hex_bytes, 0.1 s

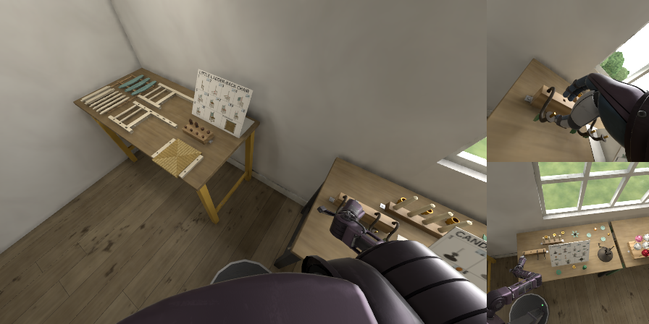R 411 692 247, 25 95 21, 72 -32 61, 36, tips 13 15 104, 20 64 105, 6 64 105, -8 34 55, -18 33 49. Base. Camera 839, 0 82 57, 100 0 0

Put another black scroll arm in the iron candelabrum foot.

8007D68798008008008BF800800800800800800800800800800800800800800800800800800
